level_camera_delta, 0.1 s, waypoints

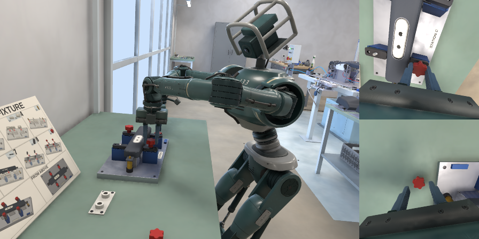R -74 425 1324, 0 100 0, 17 0 -98, 49. L -80 374 996, 0 100 0, 100 0 -2, 29. Base. Camera 482, 2 28 96, 100 -7 0

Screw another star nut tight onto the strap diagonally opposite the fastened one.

R500500500 L500500501500557500471 B500500500
